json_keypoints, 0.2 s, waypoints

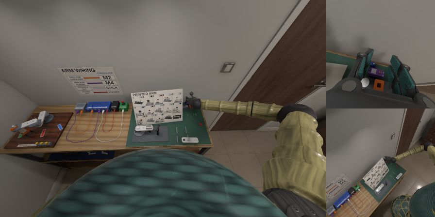R 856 -206 103, 78 7 -62, 9 -100 0, 48. Head 4 52. Camera 125 4 884, 61 4 -79, 7 -100 0
{"arm": {"points": [761.6, -214.1, 177.1, 852.8, -172.0, 103.3, 858.7, -239.3, 103.1]}, "head": [0.067, 0.916]}

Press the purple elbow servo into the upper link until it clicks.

{"arm": {"points": [760.7, -213.7, 161.6, 852.0, -171.5, 88.0, 857.8, -238.9, 87.7]}, "head": [0.069, 0.915]}
